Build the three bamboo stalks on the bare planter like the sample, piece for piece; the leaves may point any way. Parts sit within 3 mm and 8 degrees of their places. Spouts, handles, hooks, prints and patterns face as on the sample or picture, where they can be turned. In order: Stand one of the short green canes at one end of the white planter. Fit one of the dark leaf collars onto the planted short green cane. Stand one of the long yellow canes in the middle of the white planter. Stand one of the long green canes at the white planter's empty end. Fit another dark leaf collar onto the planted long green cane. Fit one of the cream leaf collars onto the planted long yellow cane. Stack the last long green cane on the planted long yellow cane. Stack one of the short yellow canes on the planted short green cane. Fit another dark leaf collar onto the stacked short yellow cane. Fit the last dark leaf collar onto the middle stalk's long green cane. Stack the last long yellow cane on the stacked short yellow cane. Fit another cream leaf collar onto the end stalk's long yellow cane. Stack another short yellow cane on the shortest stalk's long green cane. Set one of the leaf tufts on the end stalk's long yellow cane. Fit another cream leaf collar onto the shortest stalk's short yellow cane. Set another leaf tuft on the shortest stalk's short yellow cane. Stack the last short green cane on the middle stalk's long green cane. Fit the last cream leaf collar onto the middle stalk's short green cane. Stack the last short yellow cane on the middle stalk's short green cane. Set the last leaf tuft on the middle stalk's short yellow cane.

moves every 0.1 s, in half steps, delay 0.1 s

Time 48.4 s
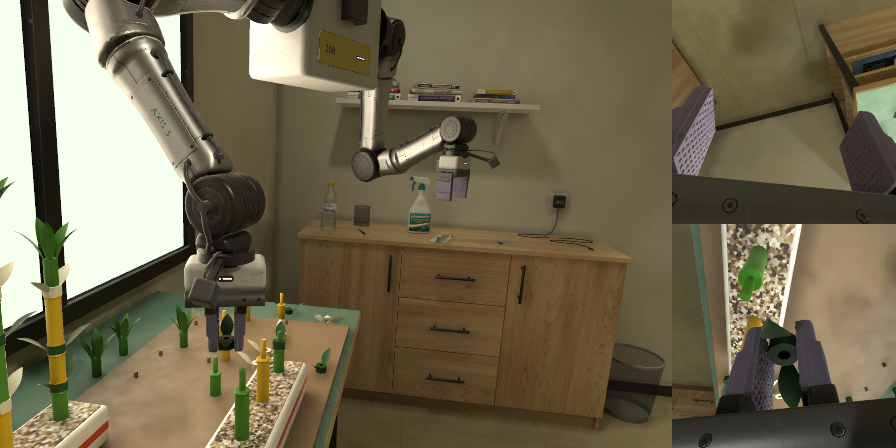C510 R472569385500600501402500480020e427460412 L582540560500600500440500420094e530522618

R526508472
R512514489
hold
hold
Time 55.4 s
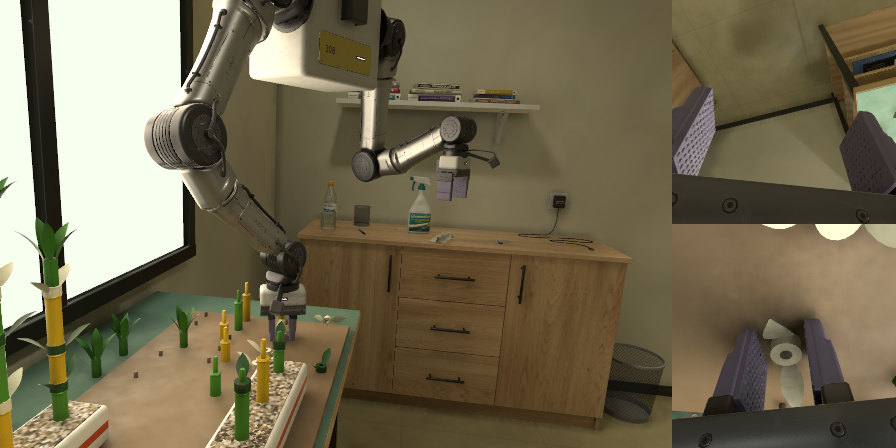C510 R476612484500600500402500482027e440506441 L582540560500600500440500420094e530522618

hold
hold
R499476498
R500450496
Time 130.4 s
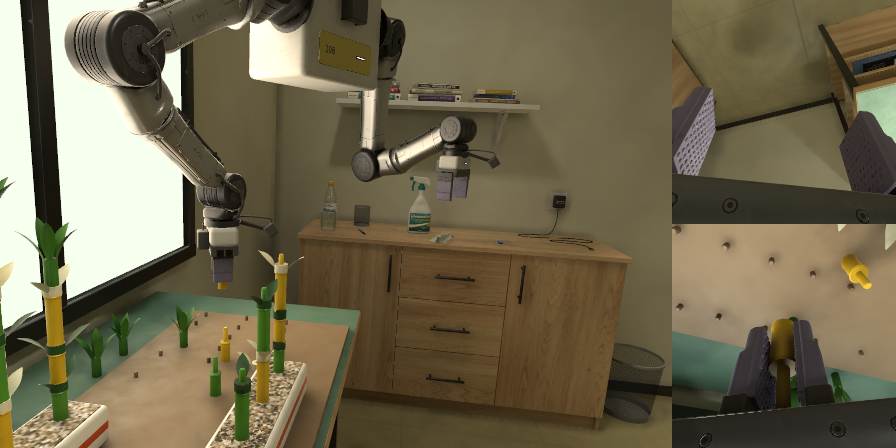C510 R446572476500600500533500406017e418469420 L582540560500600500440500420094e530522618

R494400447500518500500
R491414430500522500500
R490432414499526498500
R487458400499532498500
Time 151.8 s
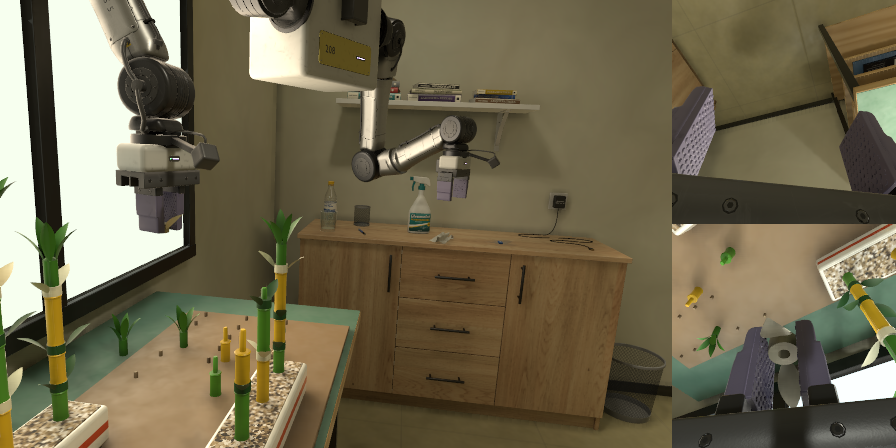C510 R447536400500600500451500413020e410420417 L582540560500600500440500420094e530522618

R589490442500514500500
R587506446500514500500
R580524450499512498500
R565546460499510498500
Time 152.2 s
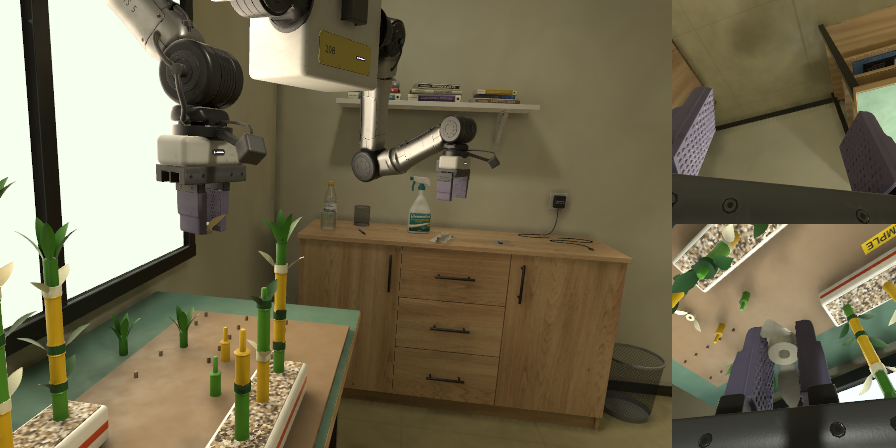C510 R463535389500600500443500418020e409434417 L582540560500600500440500420094e530522618

R549562469498508501500
R531574481498506501500e530596509
R518576490e529572507
R507566496
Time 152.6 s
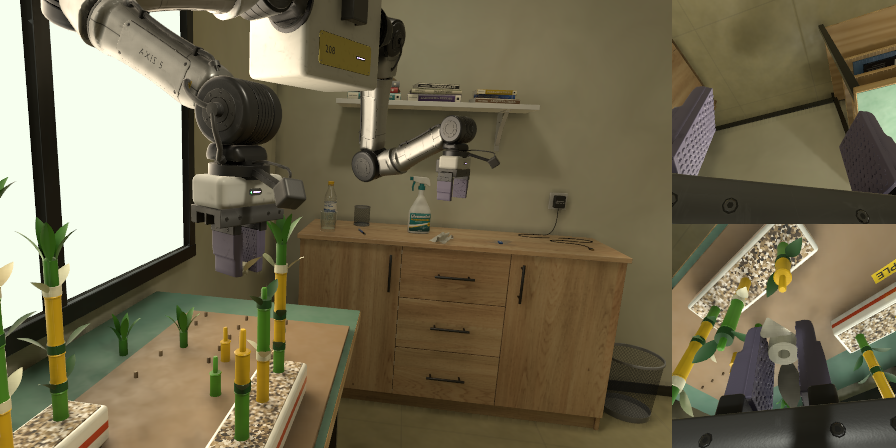C510 R475548382500600501438500422020e415462419 L582540560500600500440500420094e530522618

R502550499
R500528500
R500510500
hold
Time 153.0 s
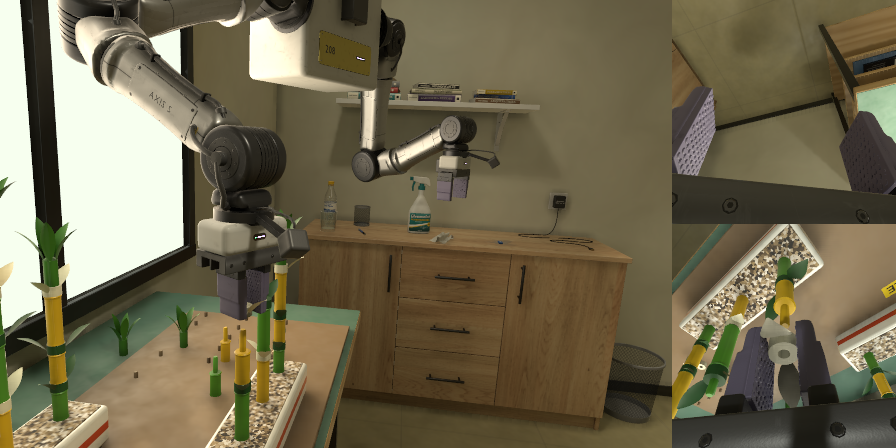C510 R476557382500600500438500422020e417468420 L582540560500600500440500420094e530522618

hold
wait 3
R499512498
R499524498
R500526500
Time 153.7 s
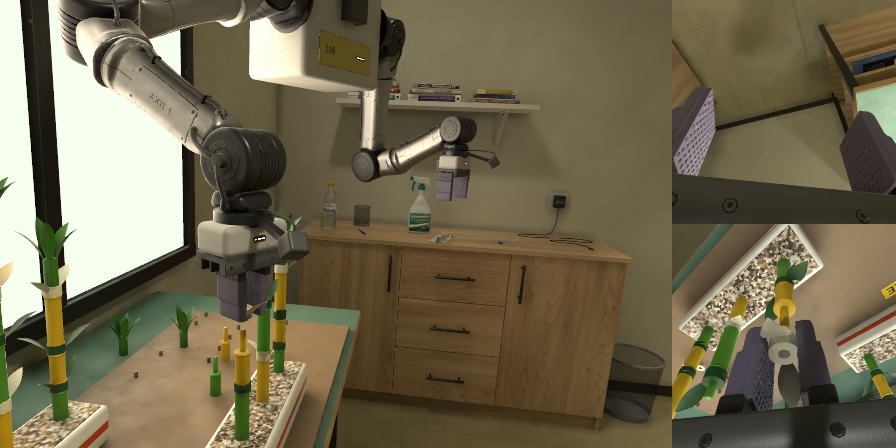C510 R475559381500600500438500421020e418470420 L582540560500600500440500420094e530522618

R500520500
R500518500
R500520500
R500522500
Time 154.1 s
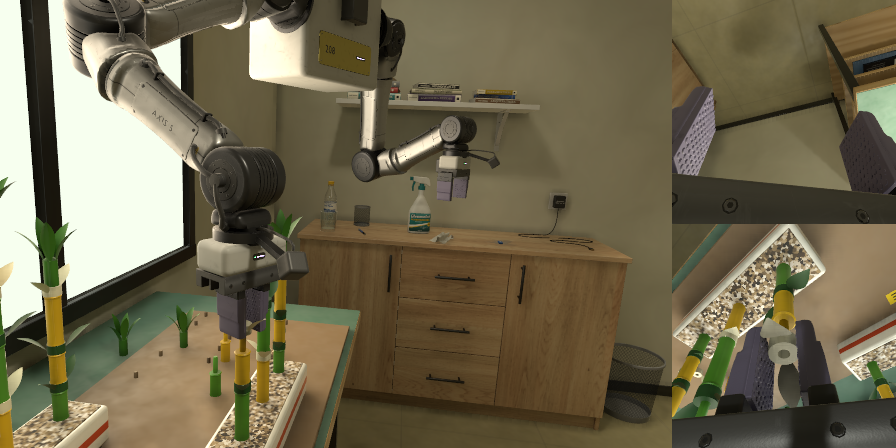C510 R475564381500600500438500421020e420473421 L582540560500600500440500420094e530522618

R501524502
R501522502
R499518503
R499510503
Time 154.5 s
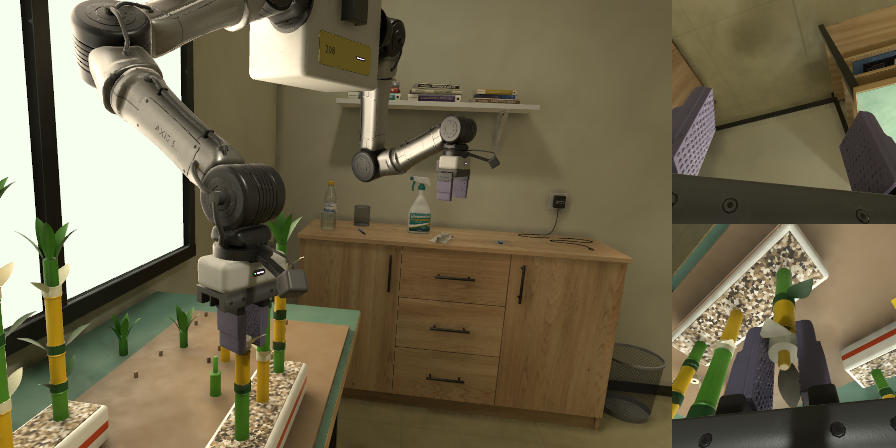C510 R475568382500600500438500421020e421476422 L582540560500600500440500420094e530522618

hold
R499506503
hold
hold
R498504501
R500504500500500500511
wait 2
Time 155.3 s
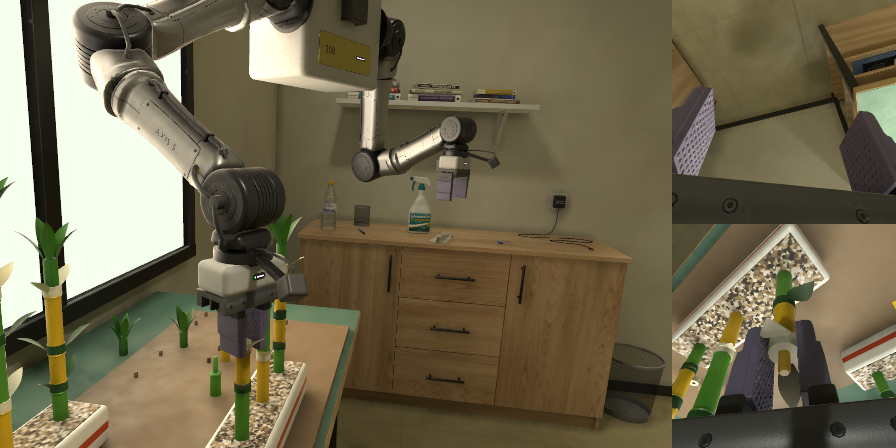C510 R475569382500600500438500422020e421476422 L582540560500600500440500420094e530522618

hold
hold
hold
R499498498
hold
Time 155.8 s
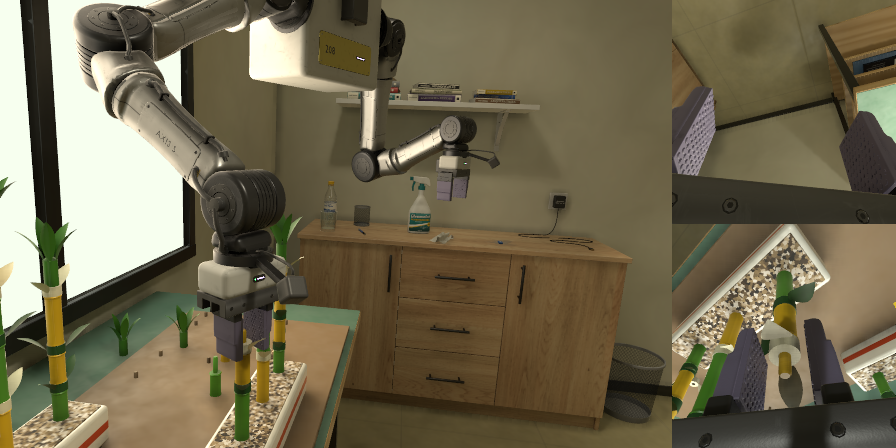C510 R475569382500600500438500422031e421476422 L582540560500600500440500420094e530522618

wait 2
R500476500
R498448501
R497420499
R496404505
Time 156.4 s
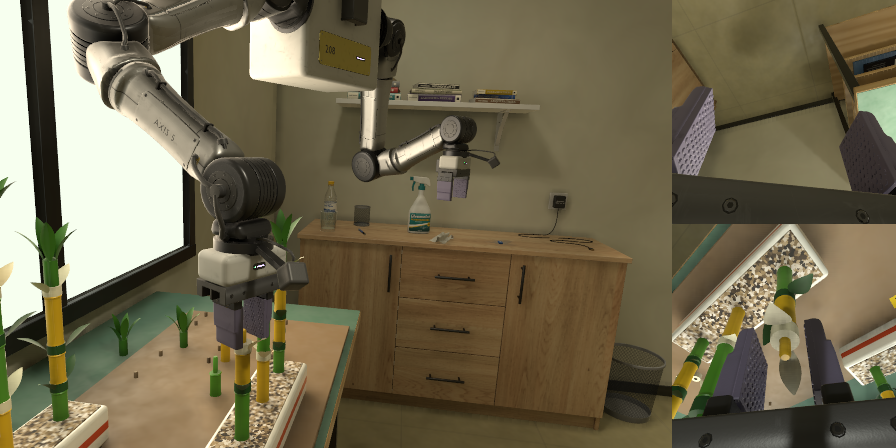C510 R475562382500600500438500421031e418469420 L582540560500600500440500420094e530522618

R491396512
R483394518500500500540
R470402532500498500540
R455416547502496499540
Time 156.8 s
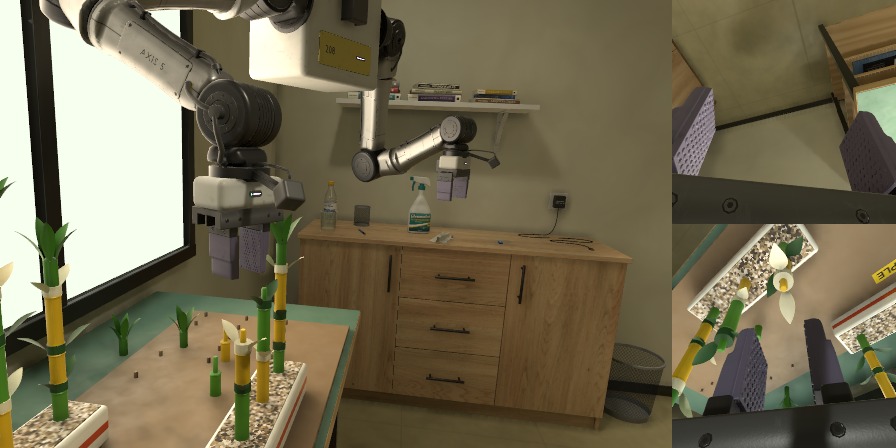C510 R472539385500600499438499421031e410446417 L582540560500600500440500420094e530522618

R440448562503496501540
R431480574503494501540
R426512581502494499535
R425530580502494499500
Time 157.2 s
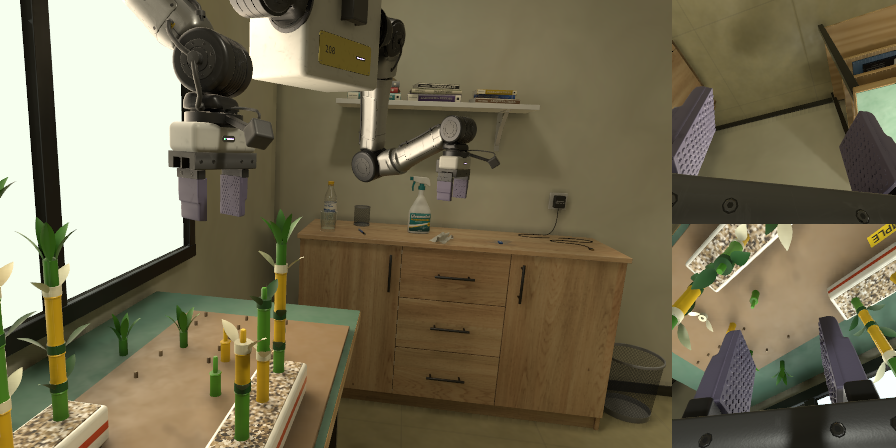C510 R460530398500600499442500419059e410420417 L582540560500600500440500420094e530522618

R427538579
R427538579500496500500
R428538578500494500500
R428538578501494502500
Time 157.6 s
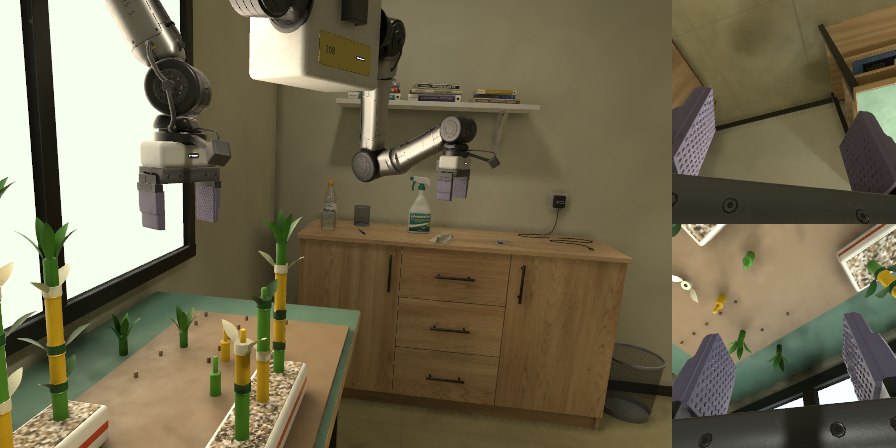C510 R444538415500600500444500417080e409418418 L582540560500600500440500420094e530522618

R428538578501494502500
R428538578500494500500
R427538576500494500500
R427538576500494500500
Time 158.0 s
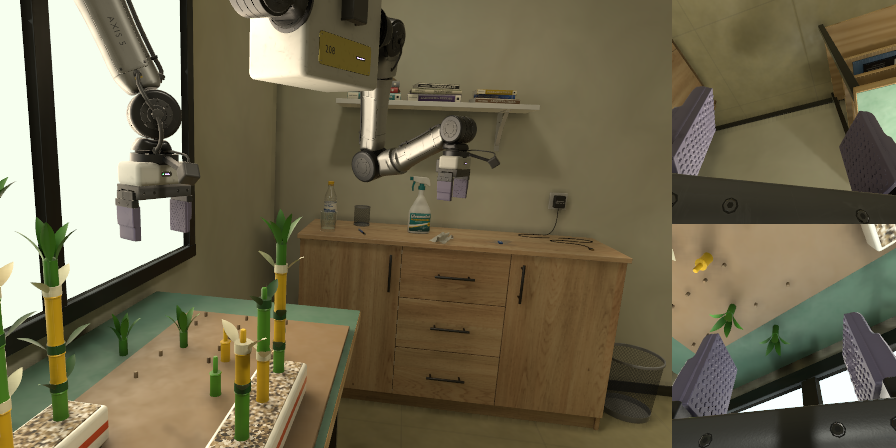C510 R428546432500600500448500415080e405423420 L582540560500600500440500420094e530522618

R428540578500494500500
R430540577500494500500
R431546574500494500500
R434552568
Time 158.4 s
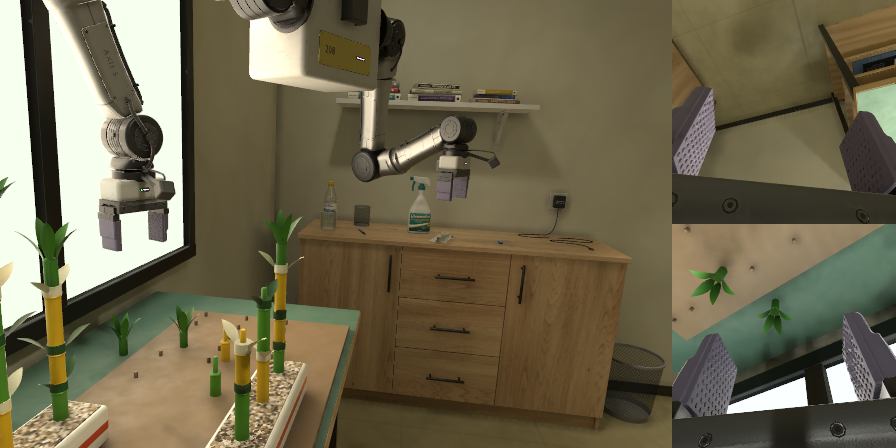C510 R413555448500600500452500412080e403434421 L582540560500600500440500420094e530522618

R444560560500496500500
R453568551500496500500
R463576541
R472578531501498502500
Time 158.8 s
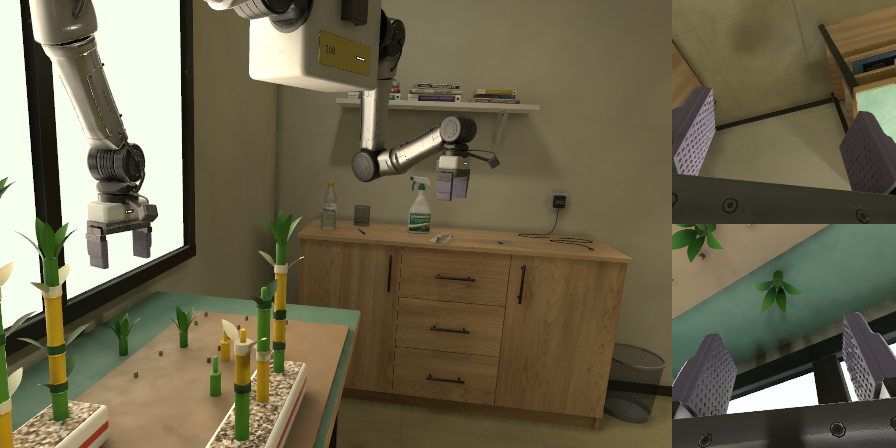C510 R401569460501600500454500411080e403452424 L582540560500600500440500420094e530522618

R481578519
R488576511498498501500
R492566507
R497550504
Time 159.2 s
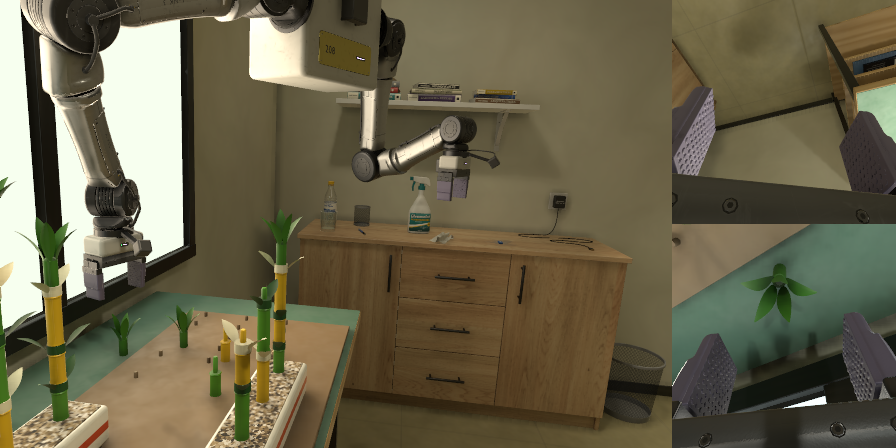C510 R397586464500600500455500410080e404468429 L582540560500600500440500420094e530522618

R498526501
hold
R499500498
hold
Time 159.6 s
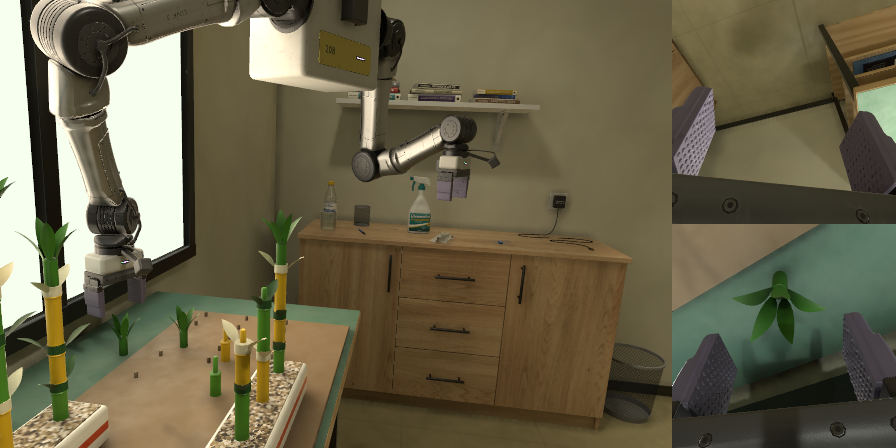C510 R397591465500600500455500410080e405471430 L582540560500600500440500420094e530522618

hold
hold
R507514496
R514532492e515526503
R512546493502502499500
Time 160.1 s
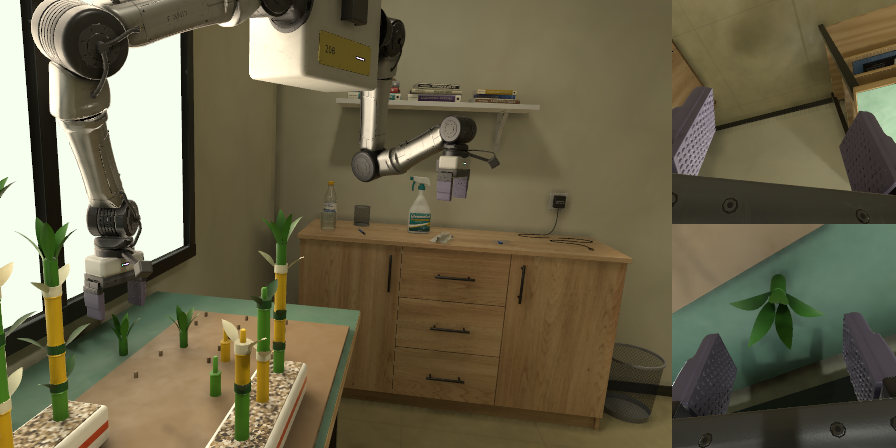C510 R398594464500600500455500411080e406473431 L581540560500600500440500420094e530522618

R507550496502500499460
R500540500501500502460
R500528500501500502460
R501516497
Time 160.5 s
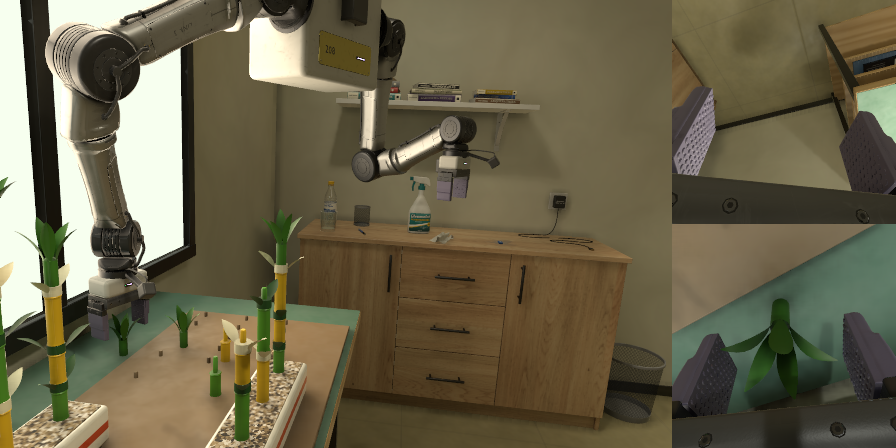C510 R399603463500600501455501411073e408480434 L582540560500600500440500420094e530522618

R500504500500500500460
R500500500500500500460
R500500500500500500490
R500500500500500500490
R500500500500500500490
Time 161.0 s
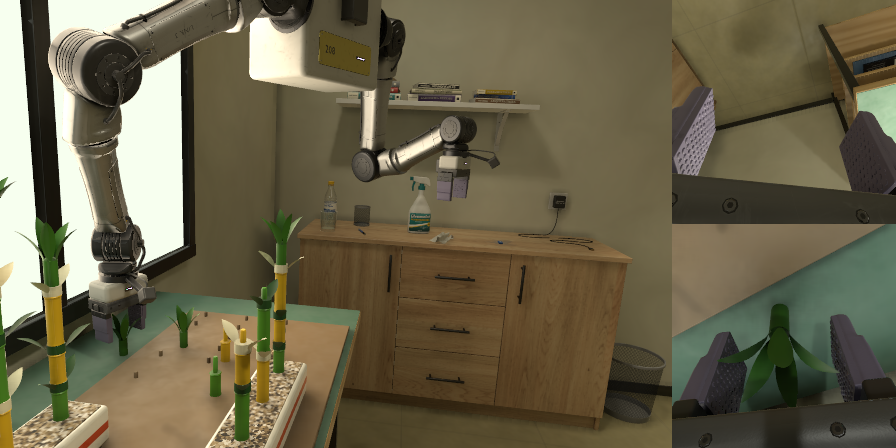C510 R399603463500600501455501411064e408481434 L582540560500600500440500420094e530522618

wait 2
R502478499
R506456494
R520440473500502500500
R540436453500504500500
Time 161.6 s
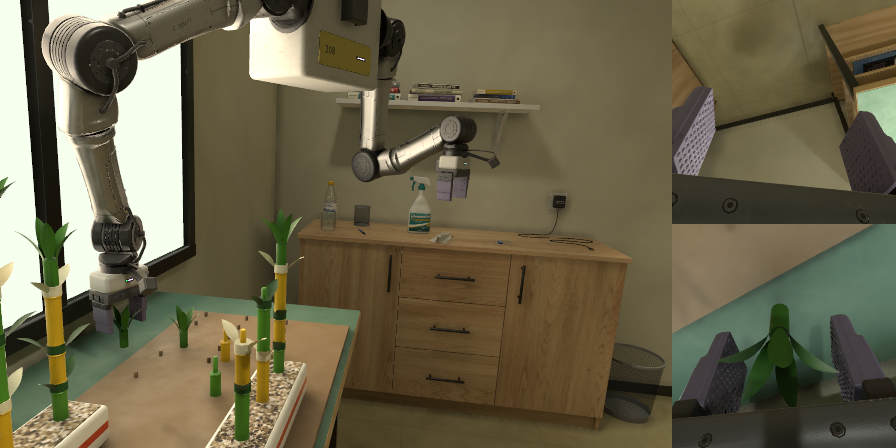C510 R400597462500600501455501411064e407477432 L582540560500600500440500420094e530522618

R555440438499504498500
R560446435499504498500
R562450434500504500500
R565454431500506500500
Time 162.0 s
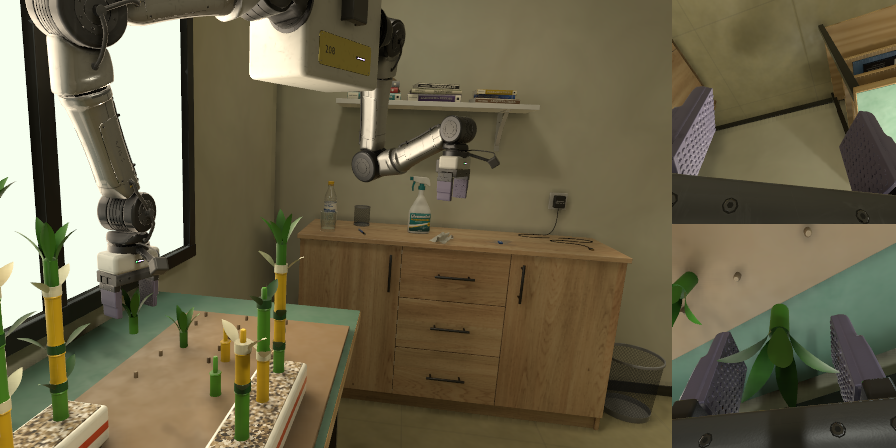C510 R414583448500600500452500412064e408459422 L582540560500600500440500420094e530522618

R566456428500506500500
R564456429500504500500
R564456429500504500500
R564456429500506500500
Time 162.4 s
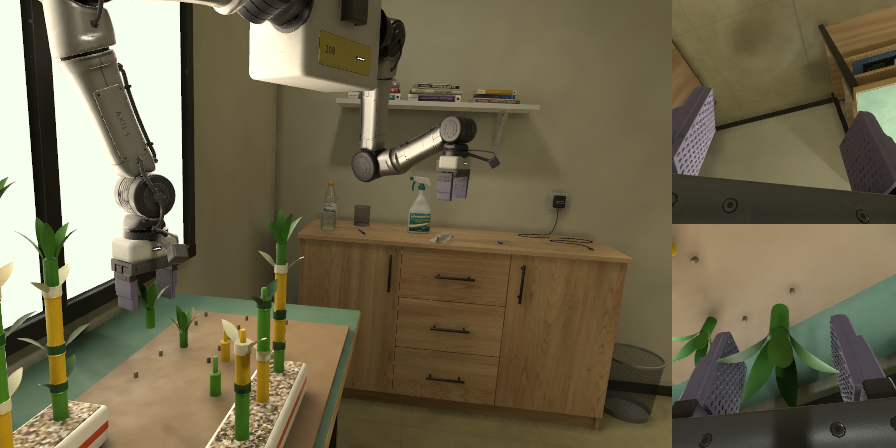C510 R428573432500600500448500414064e409449418 L582540560500600500440500420094e530522618

R564456429500506500500
R565456431500504500500
R565456431500504500500
R565456431500506500500
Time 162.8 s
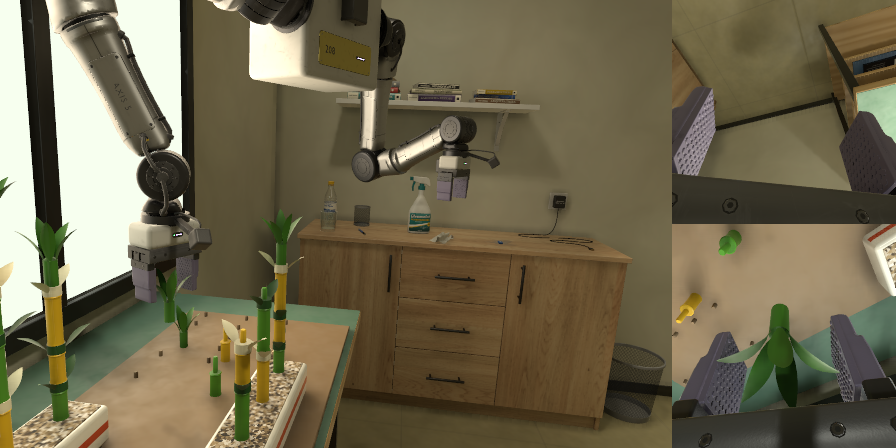C510 R440565419500600500446500416064e409444418 L582540560500600500440500420094e530522618

R564454429500506500500
R564456429500504500500
R564456429500504500500
R566456430500506500500
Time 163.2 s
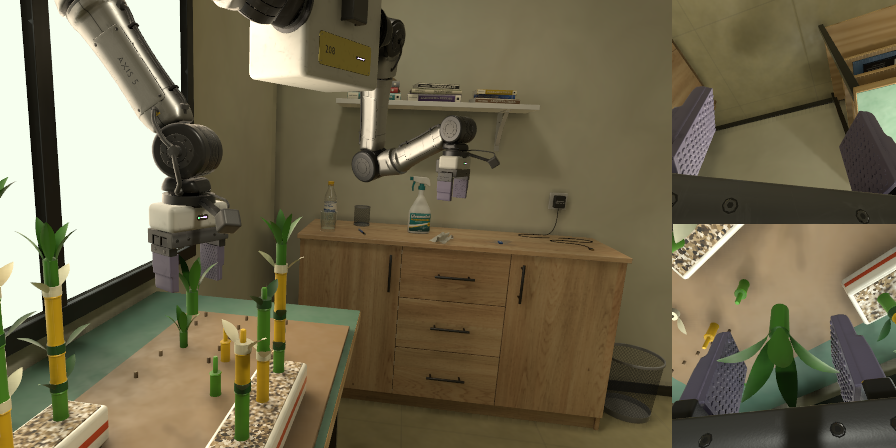C510 R455554402500600500442500418064e410441416 L582540560500600500440500420094e530522618

R565458431500506500500e524504485
R563460432500504500500e531502481
R561464433500504500500
R555474438500504500500
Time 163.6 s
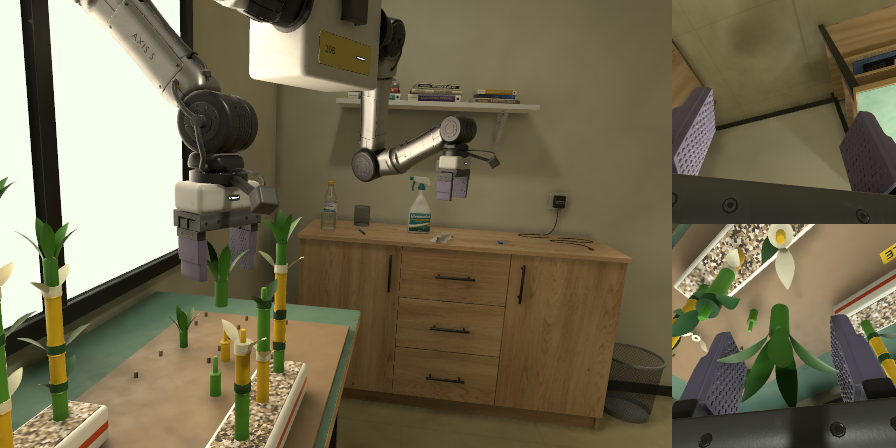C510 R469545387500600500439500421064e416442413 L582540560500600500440500420094e530522618

R538496457500504500500
R522514477
R509514491
R504506498
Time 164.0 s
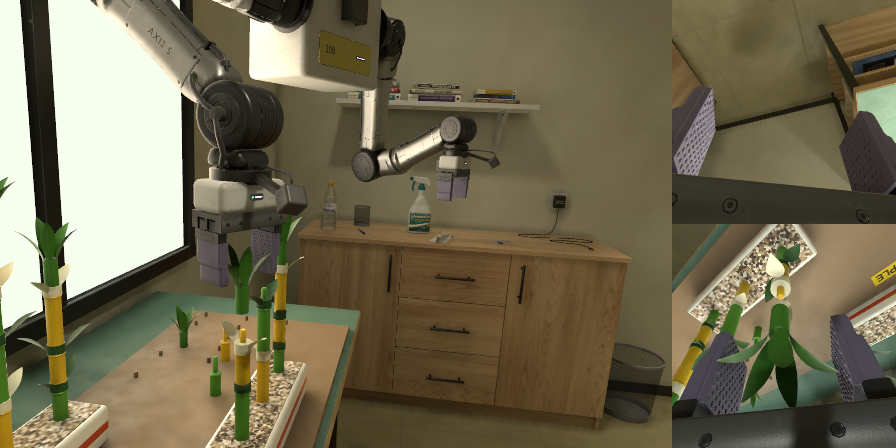C510 R475546381500600501438500422064e422445411 L582540560500600500440500420094e530522618

hold
hold
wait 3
R499512498
R499524498
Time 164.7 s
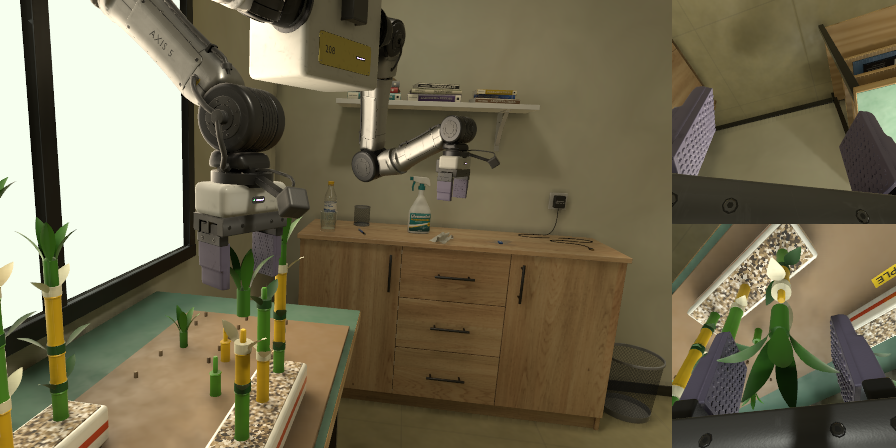C510 R475547381500600500438500422064e423446410 L582540560500600500440500420094e530522618

R500526500
R502522499
R500522500
R499522503
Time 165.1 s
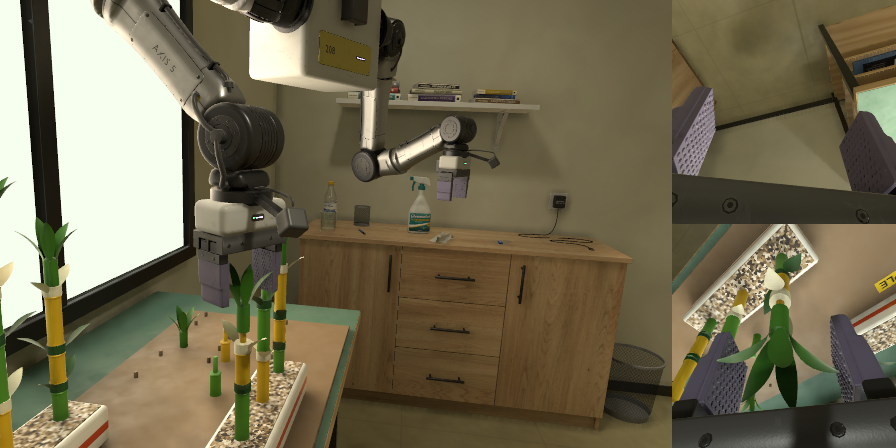C510 R475552381500600501438500422064e425448410 L582540560500600500440500420094e530522618

R497524504
R497524504
hold
R497510504
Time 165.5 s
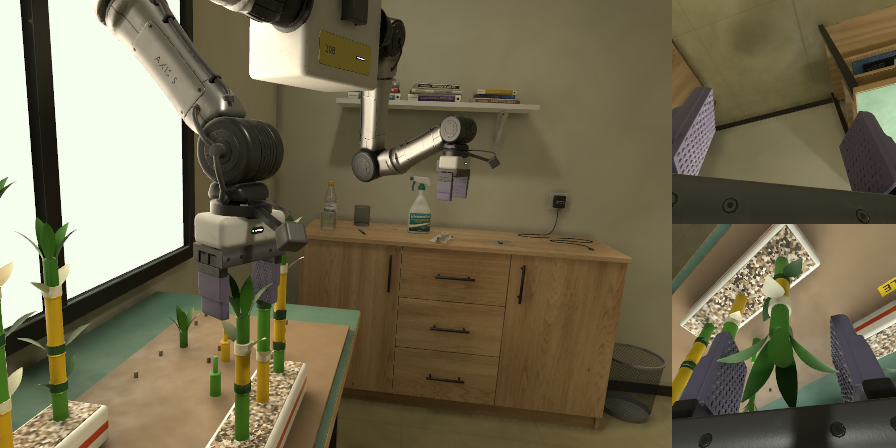C510 R475555381500600501438501422064e426450410 L582540560500600500440500420094e530522618

hold
hold
R497506504
R498502501498500501514
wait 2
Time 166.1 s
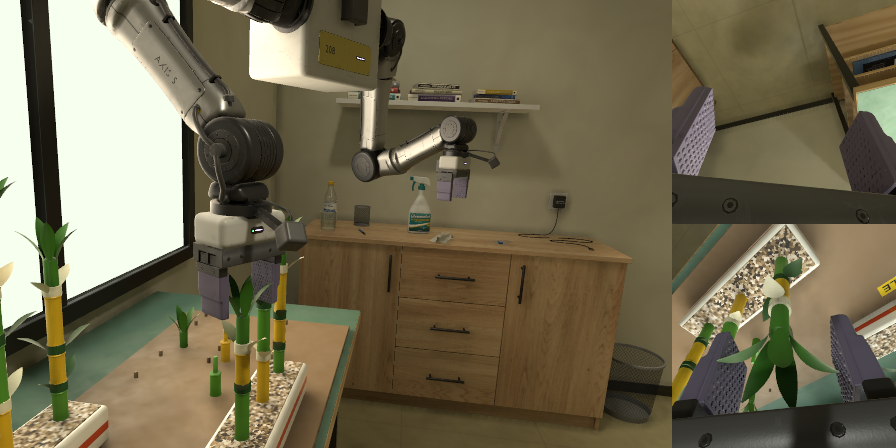C510 R475555381500600500438500422064e426450410 L582540560500600500440500420094e530522618

hold
hold
hold
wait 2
R500478500
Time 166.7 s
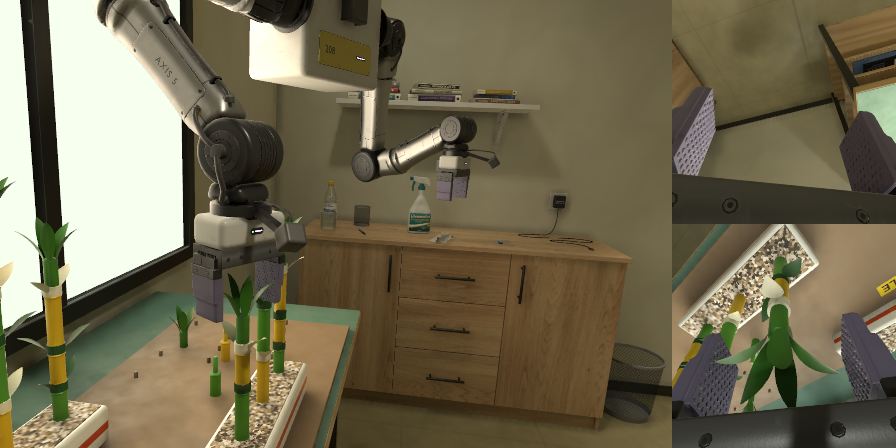C510 R475555381500600500438500422078e426450410 L582540560500600500440500420094e530522618

R498452501
R492426502
R481414511
R450436525
